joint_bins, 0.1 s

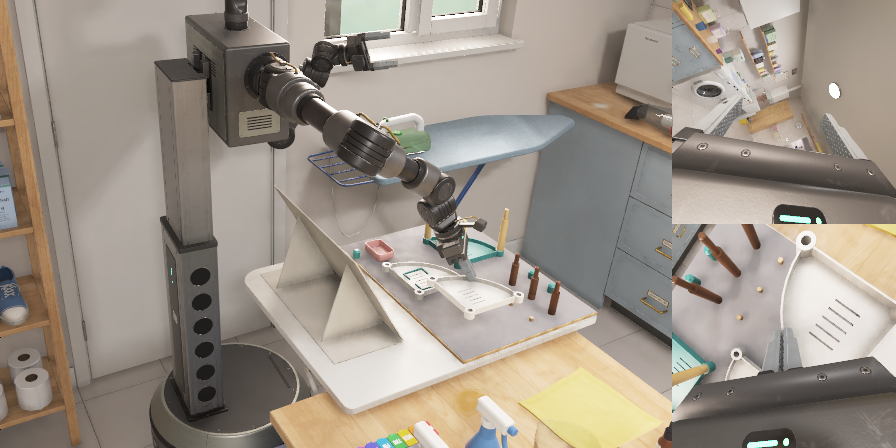R joints 85 88 -118 100 -35 -27 -49, 416 -674 1010, 40 -31 -86, -61 -79 0, 3. L joints 27 -5 -25 133 -23 -54 -92, 520 -29 1398, 76 -62 20, -46 -29 84, 110. Torso joints 922. Base. Camera -623 -1908 2010, 41 77 -48, 89 -44 4

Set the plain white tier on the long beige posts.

135 127 137 136 107 125 139 0 128 128 128 128 128 128 128 255 128 128 128 128
